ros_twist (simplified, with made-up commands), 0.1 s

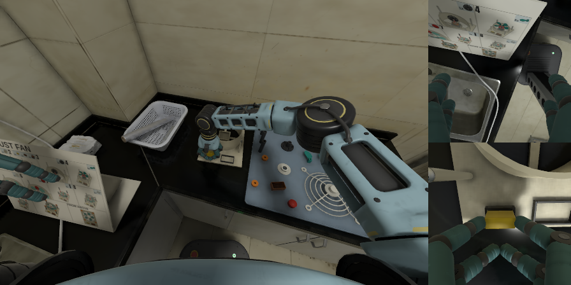R 490 25 52, 0 0 -100, -19 -98 0, 31, tips 19 -23 131, 19 24 131, -19 8 127, -19 -8 127. L 231 393 329, 0 0 -100, 0 -100 0, 112, tips 19 66 131, 19 -66 131, -19 -66 131, -19 66 131. Base. Head 0 52. Camera 128 3 599, 62 0 -78, 1 -100 0

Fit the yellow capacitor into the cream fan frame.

right_twist: {linear: {x: 0.000, y: 0.000, z: -0.020}, angular: {x: 0.00, y: 0.00, z: 0.00}}
right_gripper: {position: 0.015}
right_thumb: {thumb_x: 0.000, thumb_y: 0.000, thumb_z: 0.000}
right_index: {index_x: 0.000, index_y: 0.000, index_z: 0.000}
right_middle: {middle_x: 0.000, middle_y: 0.000, middle_z: 0.000}
right_ring: {ring_x: 0.000, ring_y: -0.009, ring_z: 0.010}
left_twist: {linear: {x: 0.000, y: 0.000, z: 0.000}, angular: {x: 0.00, y: 0.00, z: 0.00}}
left_gripper: {position: 0.112}
left_thumb: {thumb_x: 0.000, thumb_y: 0.000, thumb_z: 0.000}
left_index: {index_x: 0.000, index_y: 0.000, index_z: 0.000}
left_middle: {middle_x: 0.000, middle_y: 0.000, middle_z: 0.000}
left_ring: {ring_x: 0.000, ring_y: 0.000, ring_z: 0.000}
cmd_vel: {linear: {x: 0.000, y: 0.000}, angular: {z: 0.00}}
head: {pan: 0.00, tilt: 0.00}
